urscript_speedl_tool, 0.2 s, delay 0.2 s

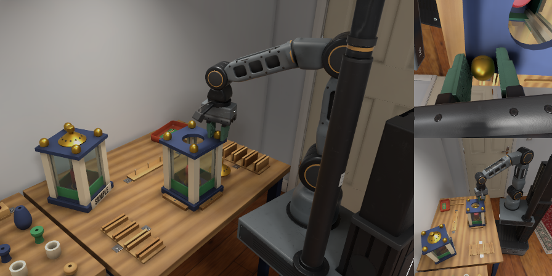R 45 516 978, -1 100 -1, -89 0 45, 33. Base. Camera 1516, 1 48 88, 100 -2 0

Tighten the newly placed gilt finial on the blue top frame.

speedl(in_tool([0.000, 0.000, 0.000, -0.02, -0.03, -2.25]), a=5)
rq_move(166)
set_base([0.000, 0.000, 0.00])
